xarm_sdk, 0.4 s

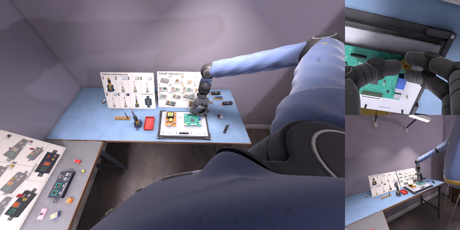R 552 -433 824, -14 6 -99, -26 -96 -2, 3, tips 0 -12 157, 15 13 160, -15 14 160. Base. Head -22 54. Camera 123 -36 1578, 54 -22 -81, -37 -93 0
arm.set_servo_cartesian([552.1, -432.6, 824.3, -178.8, 8.5, -15.1])
arm.set_gripper_position(17)
arm.move_thumb(0.0, -12.5, 157.1)
arm.move_index(15.2, 12.6, 159.7)
arm.move_middle(-15.2, 13.7, 160.5)
base.move(0.0, 0.0, 0.0)
head.move(-22.0, 54.1)

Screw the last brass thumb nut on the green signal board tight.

arm.set_servo_cartesian([554.6, -434.4, 822.5, -184.9, 7.0, -59.6])
arm.set_gripper_position(0)
arm.move_thumb(0.0, -11.7, 157.3)
arm.move_index(15.2, 11.0, 158.9)
arm.move_middle(-15.2, 9.3, 158.4)
